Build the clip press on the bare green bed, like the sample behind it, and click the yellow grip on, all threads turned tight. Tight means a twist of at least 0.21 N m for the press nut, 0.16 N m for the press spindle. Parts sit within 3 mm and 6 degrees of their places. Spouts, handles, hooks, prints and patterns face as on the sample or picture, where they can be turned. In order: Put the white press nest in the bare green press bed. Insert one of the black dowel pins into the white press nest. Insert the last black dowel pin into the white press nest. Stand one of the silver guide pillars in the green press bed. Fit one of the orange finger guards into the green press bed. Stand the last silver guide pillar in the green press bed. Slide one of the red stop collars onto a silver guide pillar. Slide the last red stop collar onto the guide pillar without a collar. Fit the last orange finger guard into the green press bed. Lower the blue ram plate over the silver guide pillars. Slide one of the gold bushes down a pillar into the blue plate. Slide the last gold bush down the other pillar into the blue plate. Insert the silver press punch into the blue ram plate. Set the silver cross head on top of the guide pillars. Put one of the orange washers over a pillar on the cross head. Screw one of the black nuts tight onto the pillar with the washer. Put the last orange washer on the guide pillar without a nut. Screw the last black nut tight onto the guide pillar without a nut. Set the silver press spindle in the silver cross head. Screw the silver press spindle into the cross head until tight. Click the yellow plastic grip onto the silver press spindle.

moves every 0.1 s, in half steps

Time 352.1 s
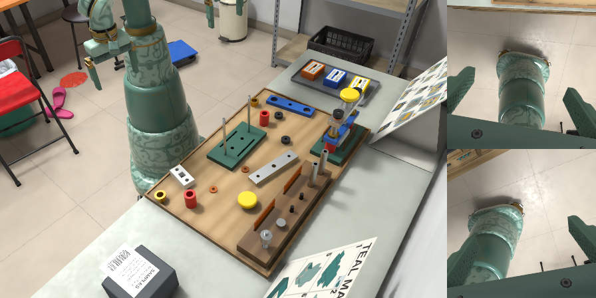C545 R420649470500600500426500433110e388596535 L498637530500600501426500433110e484590600

hold
R500492500
R500482500
R499476502
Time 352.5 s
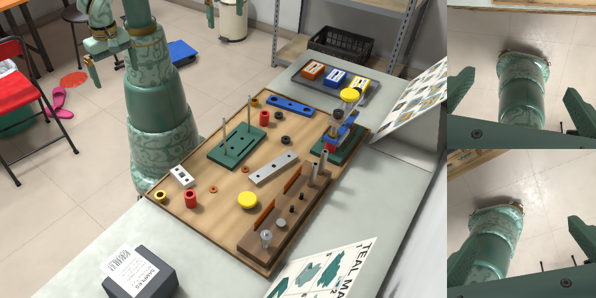C545 R420647470500600500426500433110e388596535 L498637530500600501426500433110e484590600

R499476502
R500482500
R500492500
hold
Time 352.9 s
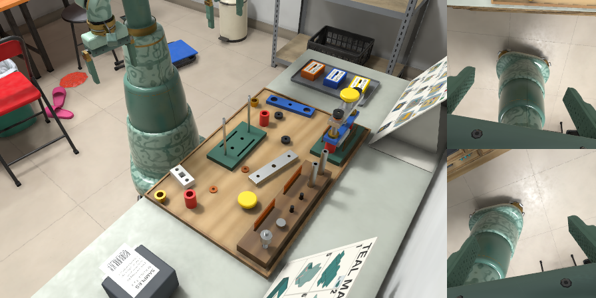C545 R420644470500600500426500433110e387596534 L498637530500600501426500433110e484590600

hold
hold
Re490502493
Re479502487
hold
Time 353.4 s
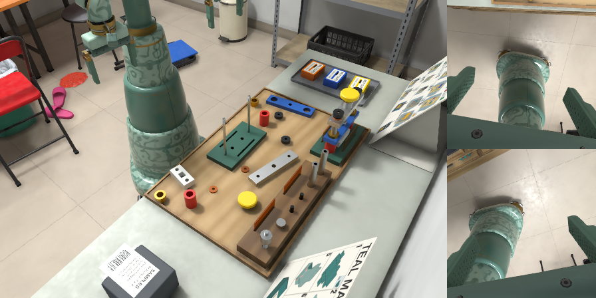C545 R420644470500600500426500433110e385596533 L498637530500600501426500433110e484590600

hold
hold
hold
B501499500
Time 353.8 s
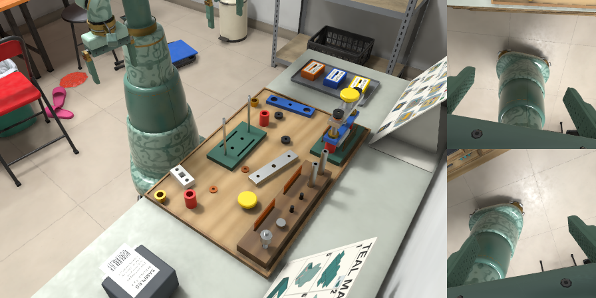C545 R420644470500600500426500433110e384596533 L498637530500600501426500433110e484590600

B503498501
B507496503
B511493505
L501500498 B514491506
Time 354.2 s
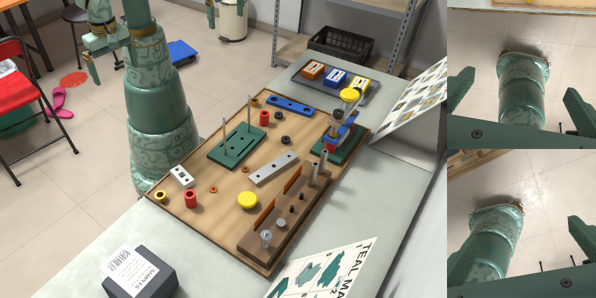C545 R421644468500600500426500432110e385596529 L499637528500600500426500432110e484590598

B517489508
B520487509
B523485510
B525483511
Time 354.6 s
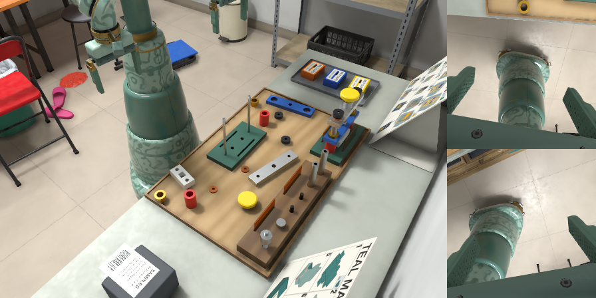C545 R426644458500600500428500430110e389596519 L502637520500600500428500431110e486590590

B527482512
B529481512
B530480513
B531480514
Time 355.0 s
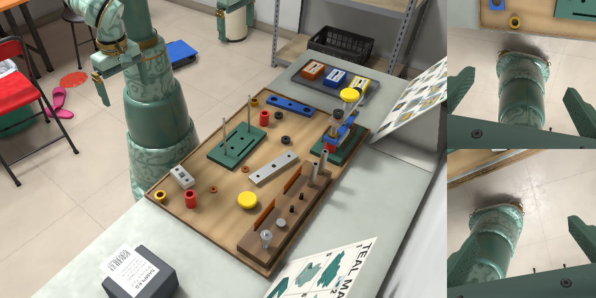C545 R433644444500600500431500428110e393596504 L506637509500600500431500428110e488590578

B532479514
B533479514
B533479514
B532480514
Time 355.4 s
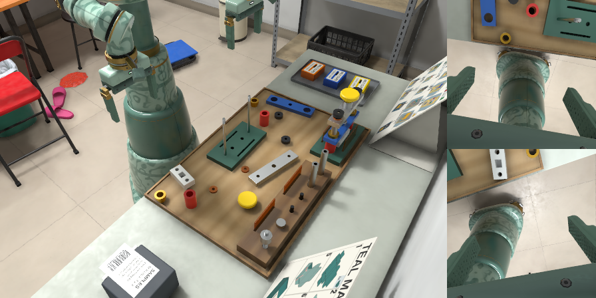C545 R442644429500600500434500425110e400596487 L512637497500600501434500425110e491590565

B531480514
R499498502 B529481513
B527482512
B525483511
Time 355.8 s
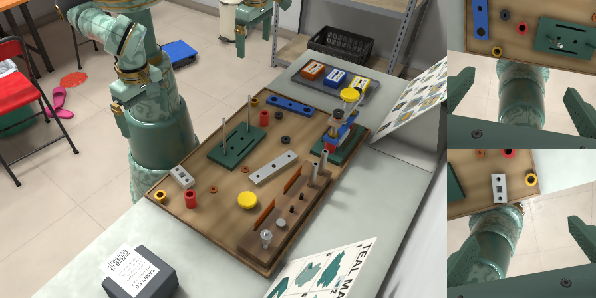C545 R450644415500600500437500423110e406596472 L518637486500600501437500423110e494590553

B523485510
B521487509
B518488507
B515490506
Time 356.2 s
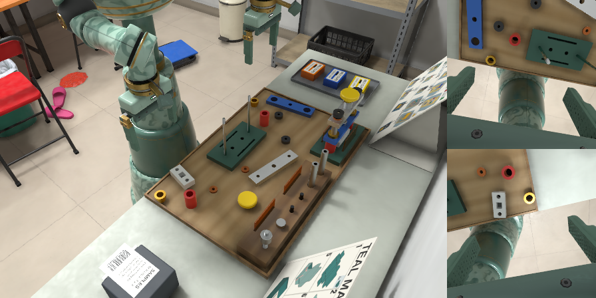C545 R456644406500600500439500421110e411596461 L522637479500600501439500421110e497590545

B511493505
B507495504
B504497502
hold
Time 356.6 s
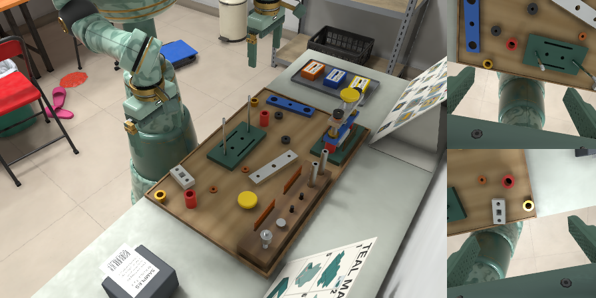C545 R459644402500600501440500420110e413596456 L525637475500600501440500420110e498590542

hold
hold
L508500506500508500500
L518502512500516500500
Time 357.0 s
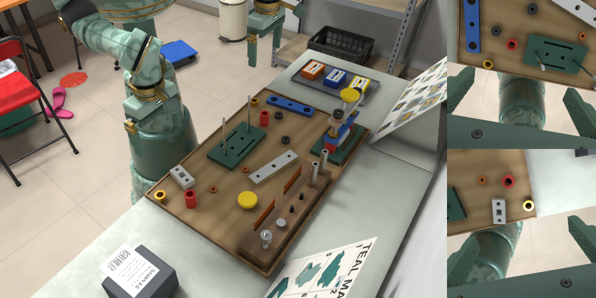C545 R459644402500600500440500420110e413596457 L525637475500600500439500421110e498590542

L530502520500526500500
L534504525500532500500
L537504527500534500500
L539504528500534500500
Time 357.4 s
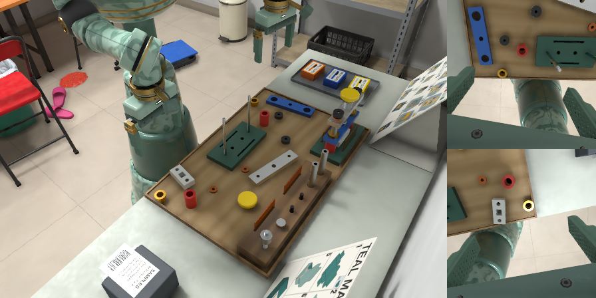C545 R459644402500600500440500420110e413596457 L532638480500600501423500437110e504589546

L540504527500536500500
L540504527498536499500
L537504527498534499500
L539504528500534500500
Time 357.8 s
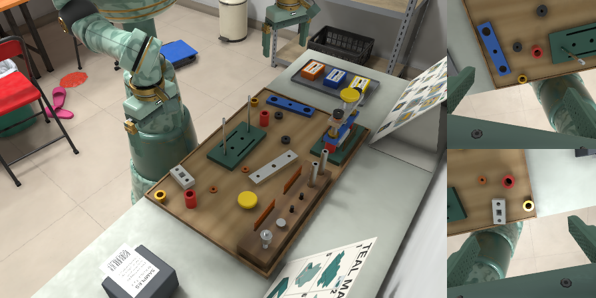C545 R459644402500600500440500420110e413596457 L541639486500600500409500459110e510587552

L538504526500534500500
L537502524500534500500
L529502522500528500500
L522502517500520500500
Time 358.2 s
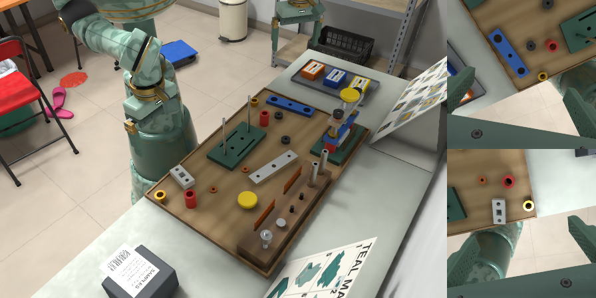C545 R459644402500600500440500420110e413596457 L548639491500600500402500482110e515584555

hold
L503500502
hold
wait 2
R498500499499498502500
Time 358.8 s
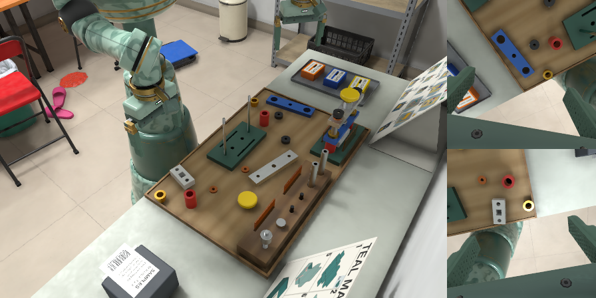C545 R459644402500600500440500420110e413596457 L550640492500600500401500486110e516584556

R497504498494490506500
R494510494489480512500
R492516490485470519500
R491516484479460524500e501500503
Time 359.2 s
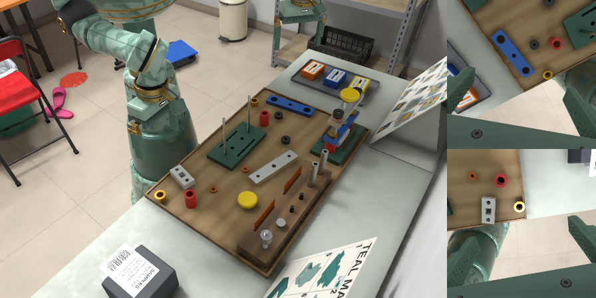C545 R458646400492599493452490413110e412596456 L550640492500600500401500485110e516584556

R490516479474448531500e501500506
R495514475470436538500e499500504
R501508469467424545500e498502503
R512500467462412554500e497502505
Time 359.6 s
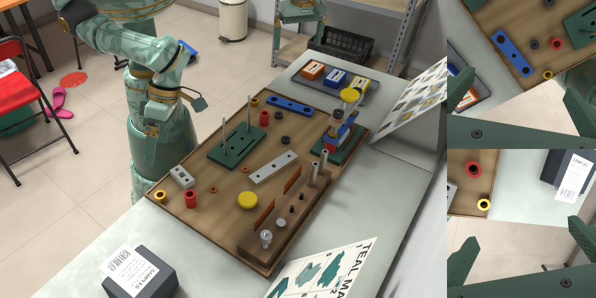C545 R457649395475590465501464407110e412596457 L550640492500600500401500485110e516584556

R529490467458402563500e495502504
R555478472453390570500e493500503
R587464481448380578500e491502499
R620450496440374583500e491500492
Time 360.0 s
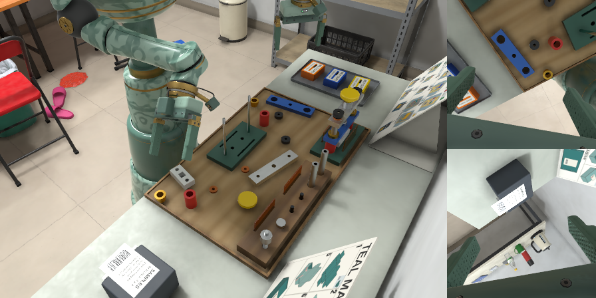C545 R469645389484558420581462456110e411596457 L550640492500600500401500485110e516584556

R645442513435374579500e492500480
R657440528433380571500e491496467
R654442543433388561500e492494458
R645446556433394557500e491490448
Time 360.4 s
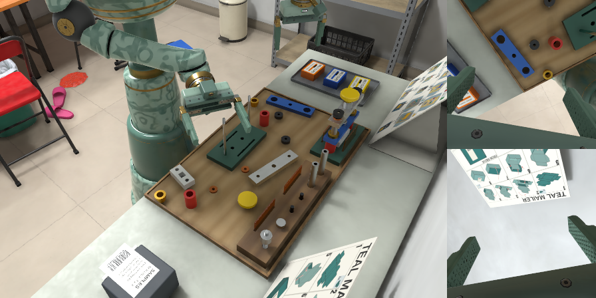C545 R500633394542520411588514545110e411596451 L550640492500600500401500485110e516584556

R631452566434400552500e492486440
R612462574435404548500e494484433
R590474582434406545500e495478432
R567490588433408542500e496474430
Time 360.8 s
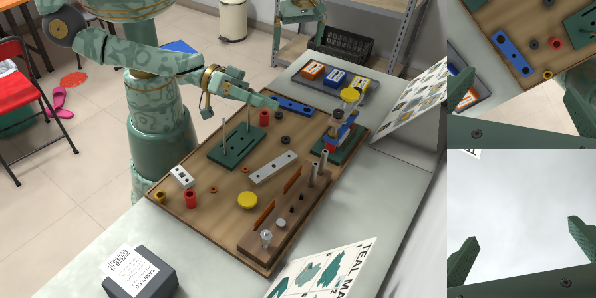C545 R525626410587511452529568568110e410592439 L550640492500600500401500485110e516584556

R544504589432410541500
R521516584431414543500
R502522576430416540500
R483526568432416537500
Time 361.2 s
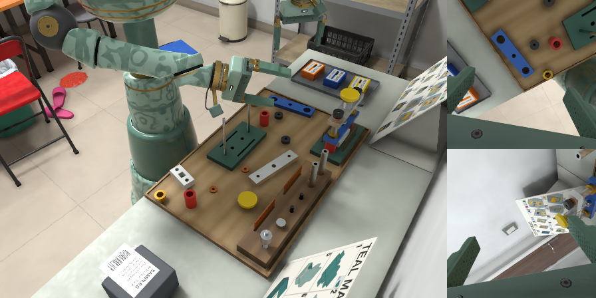C545 R530629427596528503472593524110e410587427 L550640492500600500401500485110e516584556

R467532550432420537500e511458440
R453532531436422534500e511462452
R442530514439426534500e511462455
R435528497442428533500e512460457
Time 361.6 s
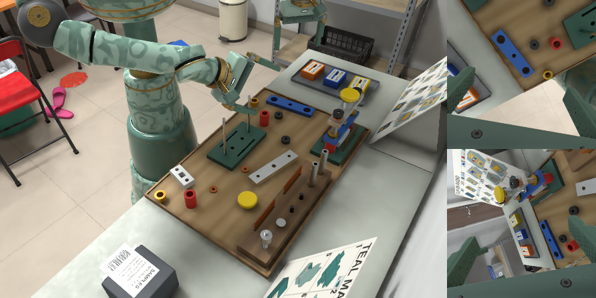C545 R521637435574560531454579458110e412579416 L550640492500600500401500485110e516584556

R430526479445432533500e512462460
R428520464448436531500e510462463
R427514451453442531500e508464467
R428506445456446531500e507466471
